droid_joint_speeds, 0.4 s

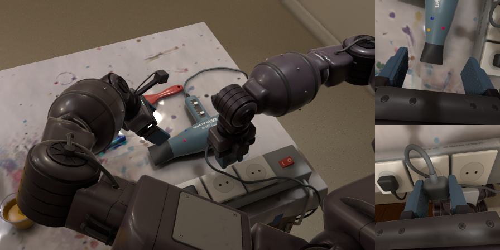R joints 112 22 -73 99 83 -93 95, 551 148 128, -1 -2 -100, 8 -100 2, 33. L joints -52 134 65 92 145 -51 -80, 695 279 146, 0 -57 -82, -100 0 0, 84. Torso joints 110. Camera 46 495 936, 59 -28 -76, -40 -92 3

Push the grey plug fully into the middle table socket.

[-0.05, -0.13, -0.05, -0.03, -0.07, 0.03, 0.25, 0.76, 0.00, 0.00, 0.00, 0.00, 0.00, 0.00, 0.00, 0.10, 0.000]
